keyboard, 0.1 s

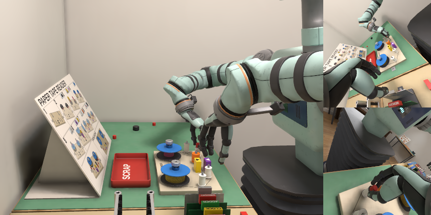R 134 375 1001, 6 100 2, 57 -2 -82, 15, tips 13 25 104, 21 52 105, 5 54 105. L 125 266 643, 0 100 0, 42 0 -91, 33, tips 13 -17 104, 18 -62 105, 3 -62 105. Base. Camera 438, 1 25 97, 100 -3 0

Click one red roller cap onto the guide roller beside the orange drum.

R> z6 middle 0 -2 0 L> x1
